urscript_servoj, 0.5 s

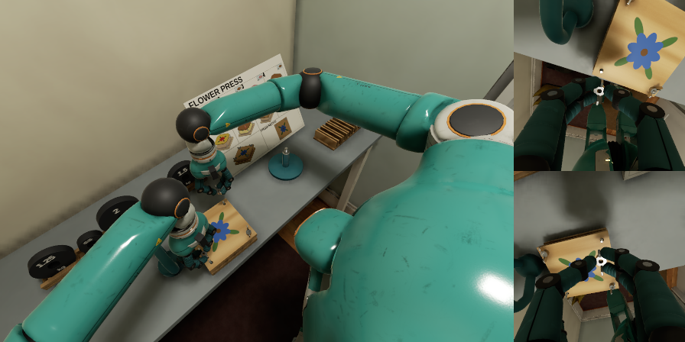R joints 85 34 -63 89 -98 96 6, 470 -35 941, 1 -1 -100, -43 -90 0, 5, tips 0 -12 145, 12 10 147, -12 11 147. L joints 82 53 -66 118 -94 91 -5, 379 119 939, 1 0 -100, 6 -100 0, 5, tips 0 14 146, 12 -7 146, -12 -10 147. Torso joints 479. Base. Camera 127 183 1483, 41 -48 -78, -81 -58 -7
servoj([1.4906, 0.5974, -1.1051, 1.5618, -1.7190, 1.6780, 0.1111]) # right
rq_move(244) # right
set_thumb([0.000, -0.012, 0.145]) # right
set_index([0.012, 0.010, 0.147]) # right
set_middle([-0.012, 0.011, 0.147]) # right
servoj([1.4319, 0.9299, -1.1572, 2.0674, -1.6345, 1.5969, -0.0864]) # left
rq_move(244) # left
set_thumb([0.000, 0.014, 0.146]) # left
set_index([0.012, -0.007, 0.146]) # left
set_middle([-0.012, -0.010, 0.147]) # left
set_torso([0.479])
set_base([0.000, 0.000, 0.0000])

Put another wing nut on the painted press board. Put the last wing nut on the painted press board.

servoj([1.4888, 0.5994, -1.1039, 1.5607, -1.7181, 1.6760, 0.1079]) # right
rq_move(255) # right
set_thumb([0.000, -0.008, 0.144]) # right
set_index([0.012, 0.007, 0.147]) # right
set_middle([-0.012, 0.006, 0.145]) # right
servoj([1.4337, 0.9259, -1.1586, 2.0623, -1.6334, 1.5991, -0.0872]) # left
rq_move(255) # left
set_thumb([0.000, 0.010, 0.144]) # left
set_index([0.012, -0.006, 0.146]) # left
set_middle([-0.012, -0.005, 0.145]) # left
set_base([0.002, -0.002, -0.0026])
